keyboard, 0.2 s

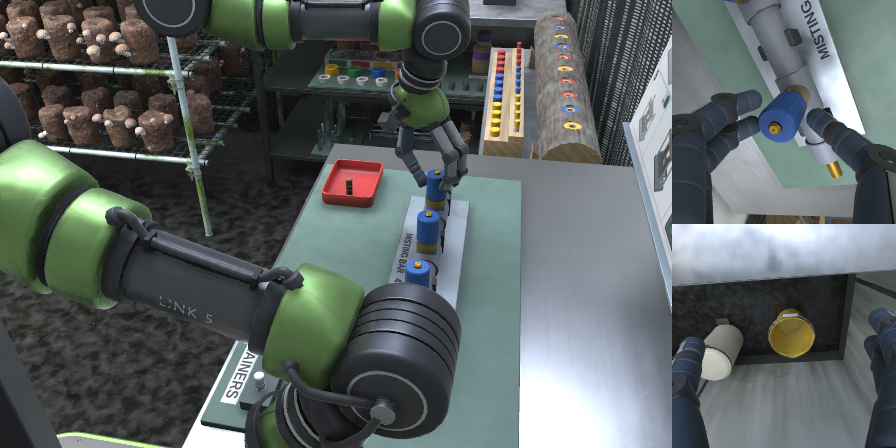R -42 529 294, 0 100 0, 98 0 -21, 126, tips 0 -75 146, 12 74 147, -12 74 147. L 128 502 814, 22 95 -23, -65 31 69, 36, tips 0 27 146, 12 -26 147, -12 -26 146. Base. Camera 617, -2 58 81, 100 4 0

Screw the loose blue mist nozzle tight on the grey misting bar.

L> s1 q26
